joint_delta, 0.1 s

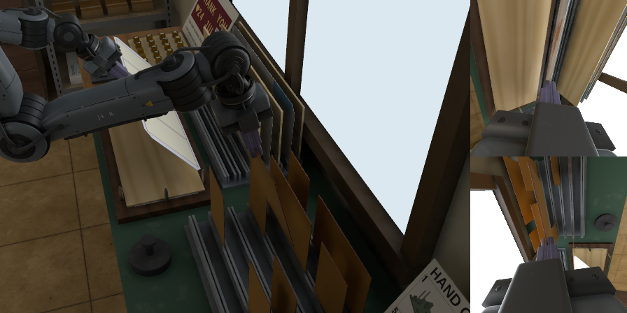R joints 7 -4 12 106 -17 -97 94, 504 -288 370, 26 0 -97, -97 0 -26, 1. L joints -37 -3 2 115 -1 -38 87, 339 245 240, 63 1 -77, 77 0 63, 0. Torso joints 756. Base. Camera 223 -1054 1021, 23 74 -64, 95 -30 0

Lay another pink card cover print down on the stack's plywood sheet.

R411521419575517574567499 L489499500498499521500500 B500500500
